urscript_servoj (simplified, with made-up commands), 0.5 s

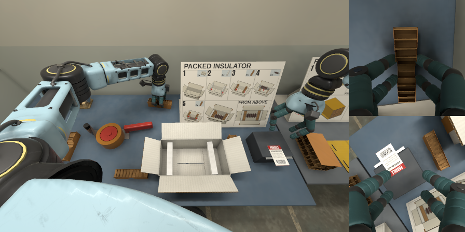R joints 95 43 -94 85 103 -100 -40, 485 -223 999, -24 0 -97, 14 99 -3, 46, tips 19 -31 131, 19 31 131, -19 31 131, -19 -31 131. L joints 76 46 -90 77 80 -79 -134, 541 287 856, -1 5 -100, 98 22 0, 25, tips 18 19 131, 19 -22 131, -19 -21 131, -19 21 131. Torso joints 713. Base. Head 23 54. Camera 122 28 1403, 54 22 -81, 38 -92 0
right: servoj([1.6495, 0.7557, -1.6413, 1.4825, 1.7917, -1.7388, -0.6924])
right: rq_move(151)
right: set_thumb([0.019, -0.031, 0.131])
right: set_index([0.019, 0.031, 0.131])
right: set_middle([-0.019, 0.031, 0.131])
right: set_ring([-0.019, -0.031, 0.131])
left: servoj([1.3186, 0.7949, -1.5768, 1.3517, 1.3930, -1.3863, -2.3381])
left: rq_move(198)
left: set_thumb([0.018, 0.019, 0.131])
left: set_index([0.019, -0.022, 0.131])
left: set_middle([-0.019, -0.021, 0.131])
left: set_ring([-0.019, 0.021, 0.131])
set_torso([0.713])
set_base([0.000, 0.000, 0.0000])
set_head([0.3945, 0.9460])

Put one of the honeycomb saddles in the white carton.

right: servoj([1.6488, 0.7567, -1.6417, 1.4845, 1.7911, -1.7375, -0.6916])
right: set_ring([-0.019, -0.031, 0.132])
left: servoj([1.4741, 0.9236, -1.4945, 1.5663, 1.5109, -1.5287, -1.9863])
left: rq_move(231)
left: set_thumb([0.018, 0.013, 0.129])
left: set_index([0.019, -0.012, 0.128])
left: set_middle([-0.019, -0.014, 0.128])
left: set_ring([-0.019, 0.014, 0.129])
